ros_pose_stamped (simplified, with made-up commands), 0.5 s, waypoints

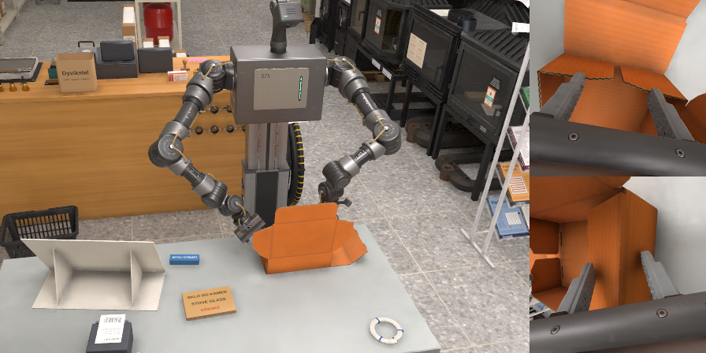R 478 -111 892, 32 59 -74, 27 -80 -53, 55. L 462 128 908, 2 0 -100, 100 3 2, 76. Base. Camera 2012 -450 2162, -83 18 -52, 18 98 4
right_pose: {position: {x: 0.4780, y: -0.1114, z: 0.8922}, orientation: {x: -0.929, y: -0.081, z: -0.198, w: 0.303}}
right_gripper: {position: 0.0550}
left_pose: {position: {x: 0.4618, y: 0.1281, z: 0.9076}, orientation: {x: 0.695, y: 0.719, z: 0.006, w: 0.007}}
left_gripper: {position: 0.0765}
base: {forward: 0.0000, left: 0.0000, turn_left: 0.000}

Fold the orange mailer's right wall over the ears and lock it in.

right_pose: {position: {x: 0.4884, y: -0.1125, z: 0.8663}, orientation: {x: -0.976, y: -0.021, z: -0.216, w: 0.014}}
right_gripper: {position: 0.0205}
left_pose: {position: {x: 0.4637, y: 0.1321, z: 0.8886}, orientation: {x: 0.693, y: 0.720, z: -0.002, w: 0.000}}
left_gripper: {position: 0.0800}
base: {forward: -0.0001, left: 0.0000, turn_left: -0.001}
